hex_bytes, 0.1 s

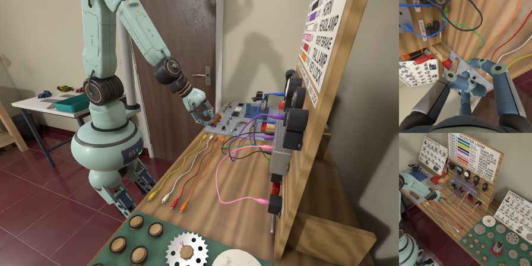R 42 304 678, 63 77 7, -68 50 54, 29, tips 0 29 102, 17 9 147, -16 10 147. Base. Camera 1305, -2 48 88, 100 4 0

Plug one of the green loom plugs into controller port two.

7FC88B8387AC92E6DFCC6800800800800800800800800800800800800
